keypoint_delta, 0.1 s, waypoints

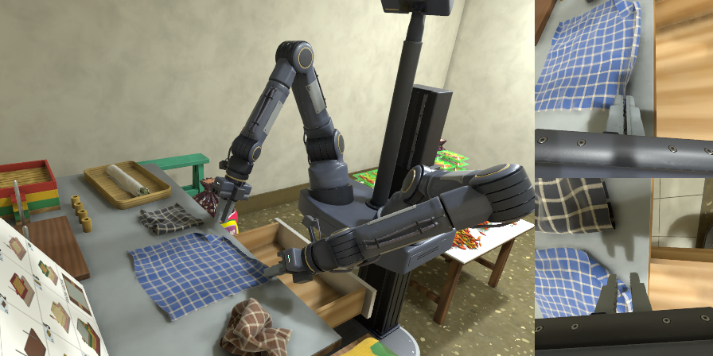R -97 562 993, -28 94 -21, 74 35 58, 16. L 50 580 769, -69 62 37, 70 47 53, 2. Base. Camera 1390, 3 39 92, 100 -7 0

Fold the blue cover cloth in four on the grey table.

R488482500513509509515503511 L501499500496498497502502502 B500500500
